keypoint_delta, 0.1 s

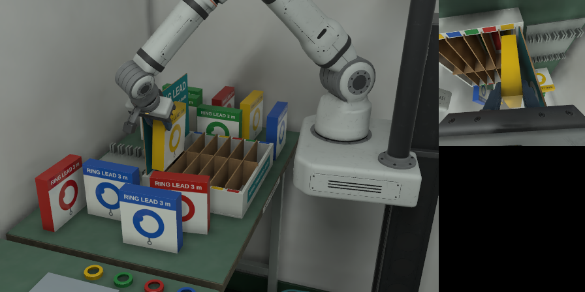R -152 551 1298, 17 76 63, -94 -7 33, 35. Base. Camera 772, 0 43 90, 100 -1 0

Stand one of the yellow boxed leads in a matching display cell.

R499514501495498502505499498 B500500500
